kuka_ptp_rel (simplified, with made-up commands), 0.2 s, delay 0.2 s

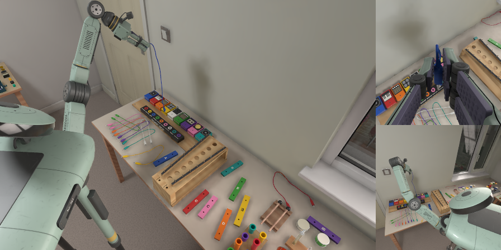R joints -9 121 41 38 75 104 27, 760 -248 595, 12 -73 -67, -99 -17 0, 11. Torso joints 573. Base. Camera -293 -527 1108, 71 5 -70, 7 -100 -1

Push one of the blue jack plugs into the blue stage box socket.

GRIP(7.5)
SET_base({forward 22.6, left 29.0, turn_left -0.01})
